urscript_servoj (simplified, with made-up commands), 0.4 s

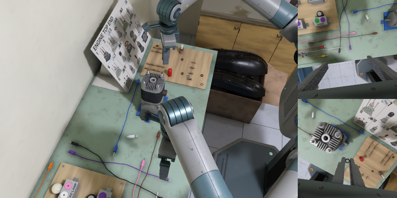R joints 110 21 -99 88 -71 90 42, 632 -72 1054, 0 0 -100, 39 -92 0, 15. L joints 116 63 -92 112 -71 105 -129, 505 376 1100, 0 0 -100, 1 -100 0, 128. Torso joints 653. Base. Camera 466 737 1924, 16 -55 -82, -96 -29 0
right: servoj([1.9263, 0.3717, -1.7251, 1.5335, -1.2414, 1.5648, 0.7369])
right: rq_move(226)
left: servoj([2.0163, 1.0980, -1.5998, 1.9491, -1.2434, 1.8304, -2.2439])
left: rq_move(1)
set_torso([0.653])
set_base([0.000, 0.000, 0.0000])

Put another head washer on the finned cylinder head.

right: servoj([1.9229, 0.2379, -1.7029, 1.4582, -1.2270, 1.5624, 0.7978])
right: rq_move(229)
left: servoj([2.0169, 1.0961, -1.5995, 1.9498, -1.2421, 1.8302, -2.2412])
set_base([0.000, 0.000, 0.0002])
